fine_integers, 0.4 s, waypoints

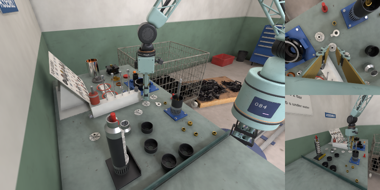R 586 -572 68, 0 0 -100, 81 58 0, 31. Base. Camera 1116 -163 508, -64 -53 -55, -63 78 -1
58559,-57158,6837,14342,27942,67,3099,0,0,0

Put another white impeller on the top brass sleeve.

58557,-57175,3197,14359,27959,-16,3098,-6,11,-1
